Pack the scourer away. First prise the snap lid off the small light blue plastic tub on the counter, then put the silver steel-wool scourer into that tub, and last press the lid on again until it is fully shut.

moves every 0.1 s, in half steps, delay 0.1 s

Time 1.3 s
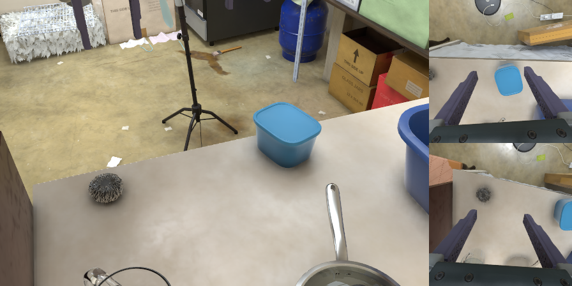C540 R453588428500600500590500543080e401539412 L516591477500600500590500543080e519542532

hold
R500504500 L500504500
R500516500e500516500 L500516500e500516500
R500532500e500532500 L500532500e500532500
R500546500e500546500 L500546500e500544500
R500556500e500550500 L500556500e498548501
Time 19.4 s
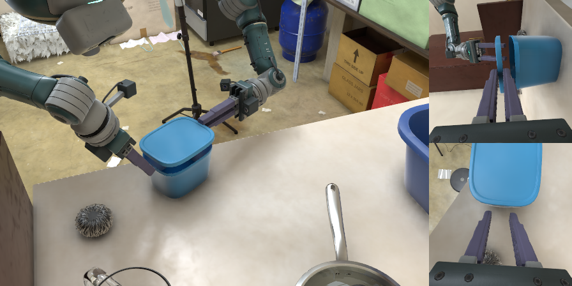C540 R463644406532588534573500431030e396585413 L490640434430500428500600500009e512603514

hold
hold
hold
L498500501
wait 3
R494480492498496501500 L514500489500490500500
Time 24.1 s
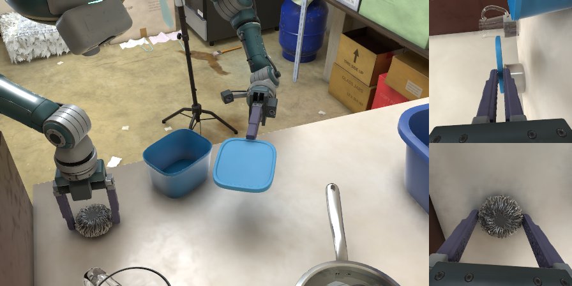C540 R439665388500600500598500518066e392588412 L516640421479500402500600500009e509606519

hold
hold
hold
hold
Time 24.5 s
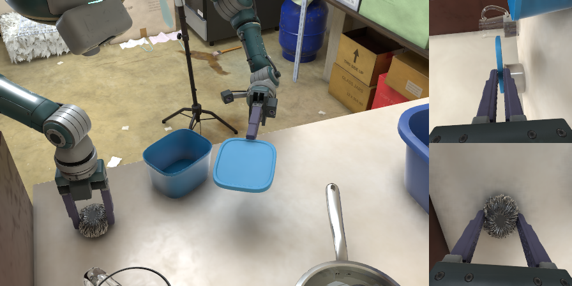C540 R439665388500600500598500518053e392588412 L516640421479500402500600500009e509606519

hold
R500476500499498498500
R502452499499494498500
R500422497496492498500
R503404500496490498500
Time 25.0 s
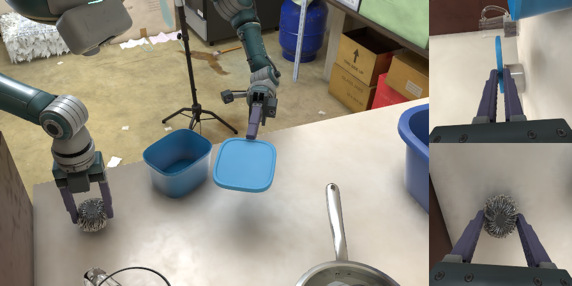C540 R439657388501600499598499521053e389584410 L516640421479500402500600500009e509606519

R513396513496486498500
R526402526495480497500
R546426545491474495500
R564450561488470494500
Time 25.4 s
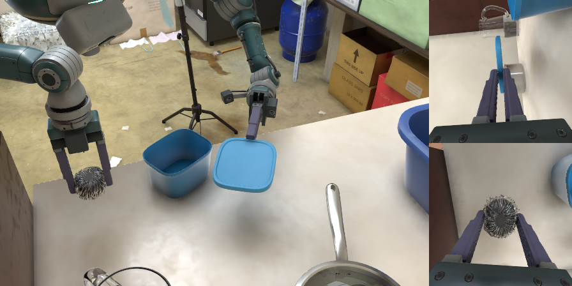C540 R444638393504600494594498534053e387575408 L515640421479500402500600500009e509606519

R574478574488468494500
R580494577489466493500
R582504580489466493500
R581506579489466493500
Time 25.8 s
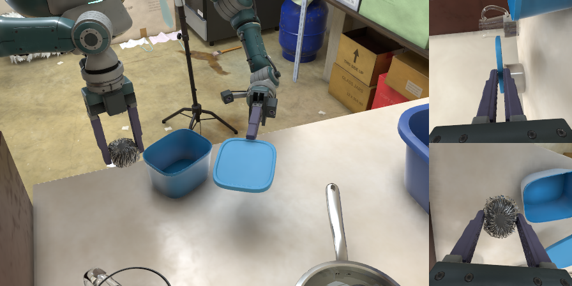C540 R459636408510599487584498554053e398574411 L515640421479500402500600500009e509606519

R577504577489468493500
R572504571489470493500
R555504556491476495500
R540502540493482495500
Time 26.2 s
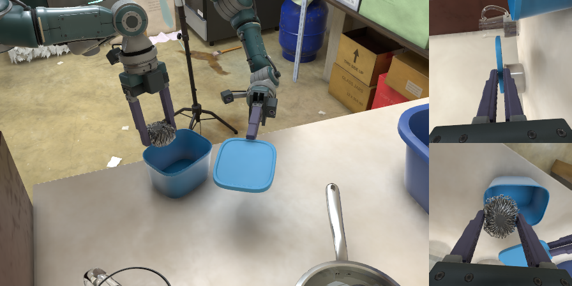C540 R473637422517597483571500570053e409574418 L516640421479500402500600500009e509606519

R522500521
hold
hold
hold
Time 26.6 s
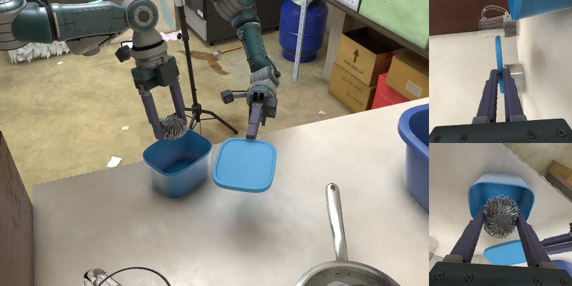C540 R476637424519597482568500573053e411574419 L516640421479500402500600500009e509606519

R500518497
R503540495
R506560495
R508570494
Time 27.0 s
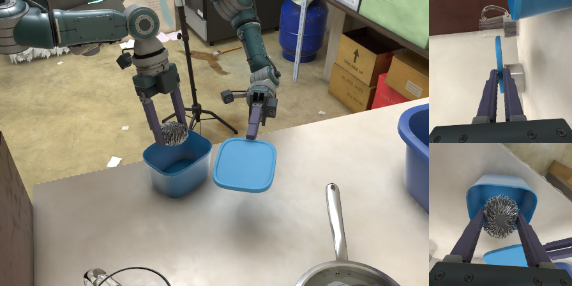C540 R477643424519597482569500573053e412578420 L516640421479500402500600500009e509606519

R508572494
R507564492
R506554495
R505544496
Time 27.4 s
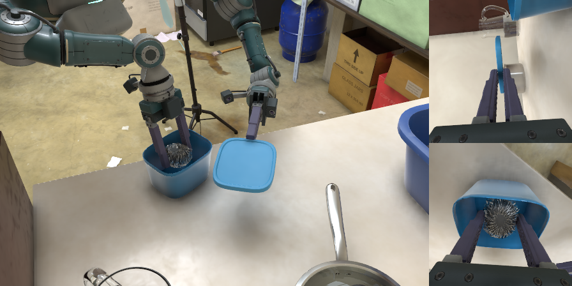C540 R478656422519597482569500573053e414584424 L516640421479500402500600500009e509606519

R503538497
R502532496500500500527
R502520496
hold
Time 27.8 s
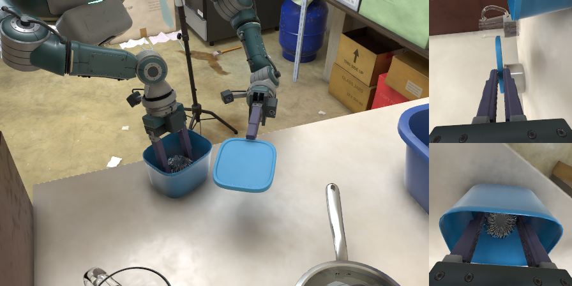C540 R478663422519597482569500573061e415588426 L516640421479500402500600500009e509606519

hold
hold
hold
hold
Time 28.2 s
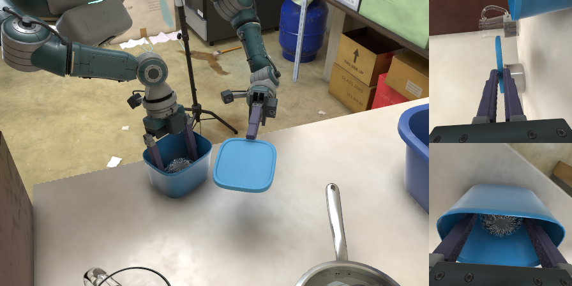C540 R479663422519597482569500573080e415588426 L516640421479500402500600500009e509606519

hold
hold
hold
R498480501
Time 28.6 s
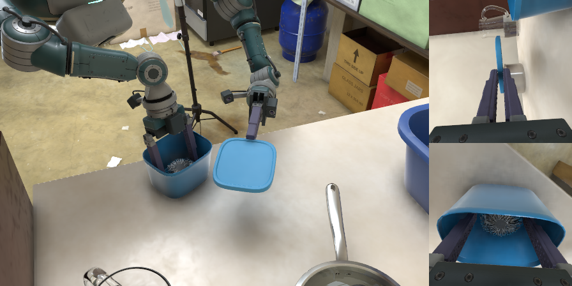C540 R479663422519597482569500573080e415588426 L516640421479500402500600500009e509606519

R497458505
R493432508
R491416508500500500460
R492402506500500500460
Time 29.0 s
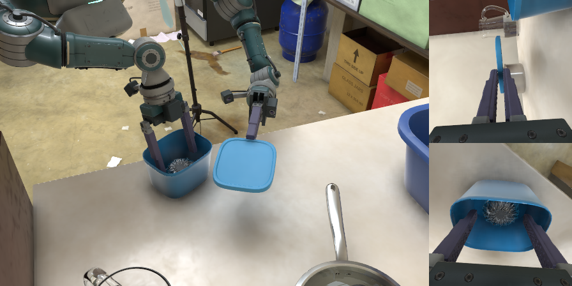C540 R477651423519596482568500573080e413581422 L516640421479500402500600500009e509606519

R495402504500500500460e495454484 L497500500500502500500
R505406496 L484500505500510500500
R513416487501500502500 L468500511500518500500
R516434485501500502460 L457500517500524500500
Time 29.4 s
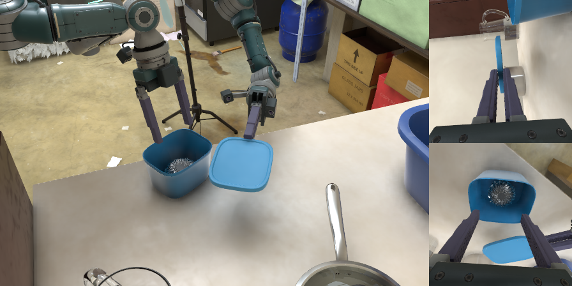C540 R478632422519596482568500573062e412572420 L512640422473500404500600500009e510605518

R514456489500500500460 L452500520500528500500
R508478494500500500460 L452500523500528500500
R503492497 L452502523500528500500
R500498500 L453502525500528500500
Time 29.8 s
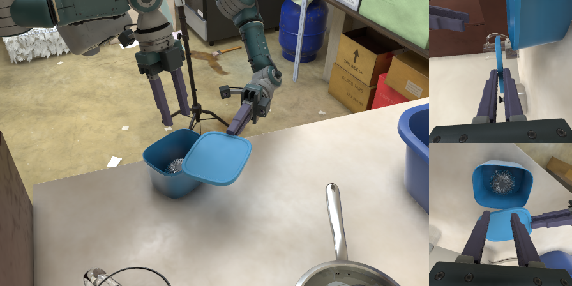C540 R480626421519597482568500573026e414569421 L503641426456500410500600500009e511604517

L456502528500530500500
L457502532500530500500
L459502533500528500500
L463502530500526500500
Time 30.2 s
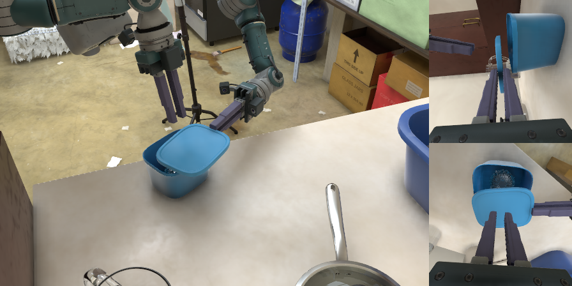C540 R480626421519597482568500573013e414569421 L494641432439500421500600500009e512603516

L472500525500522500500
L481500515
hold
hold
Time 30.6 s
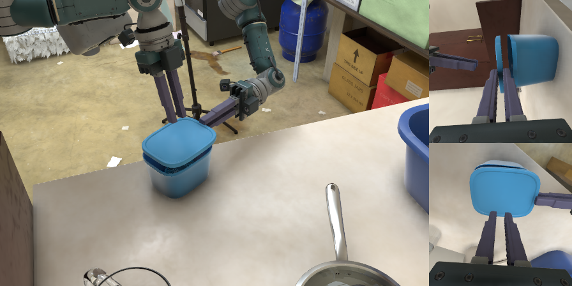C540 R480626421519597482568500573013e414569421 L490641435432500427500600500009e512603515

hold
L502512499501500504500
L502522496502500509500
L500524497502500509500
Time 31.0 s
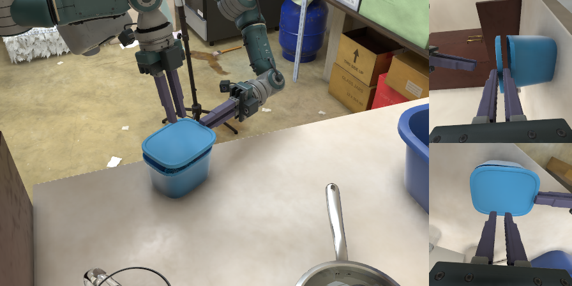C540 R480626421519597482568500573013e414569421 L491643435432498427497600500009e511605513

L497520497
L494512499500498503500
L490506500500498500500
L493502501500500497500
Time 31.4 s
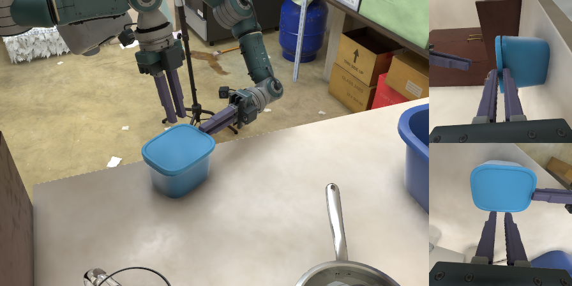C540 R480626421519597482568500573013e414569421 L489646435432497426495600501009e509608511

L497502500499500493500
L500504500499500493500
L500504500499500493510
L500502500499500496508
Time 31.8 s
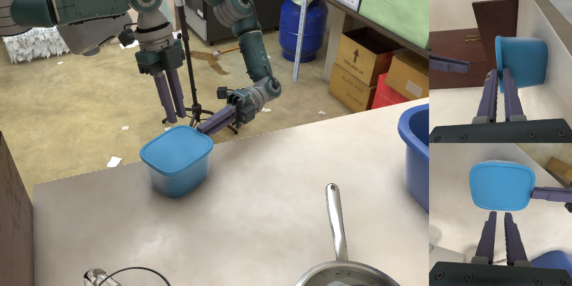C540 R480626421519597482568500573013e414569421 L489647435432500427499600500009e509607512

L502500499
hold
L500500500
hold
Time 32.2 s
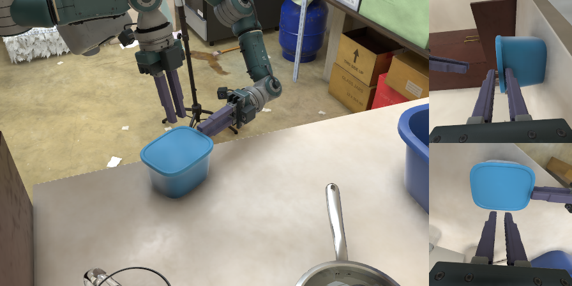C540 R480626421519597482568500573013e414569421 L489647435432500427500600500017e509607512

hold
L500502500
hold
L500502500
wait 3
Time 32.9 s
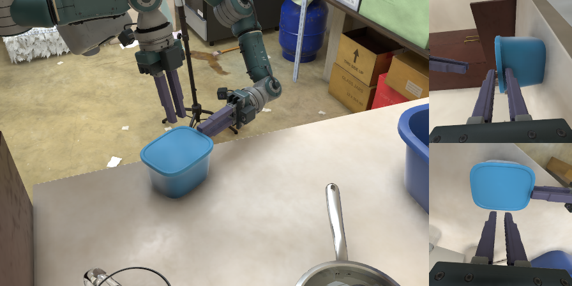C540 R480626421519597482568500573013e414569421 L489647435432500427500600500017e509607512

R500520500
R500542500
R498562501
R497570500500498500500
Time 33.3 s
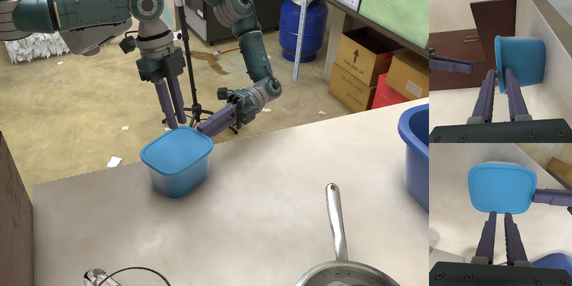C540 R480633421519597482568500573013e414572421 L489647435432500427500600500017e509607512

R499562498
R499548498
R500534500
R500526500
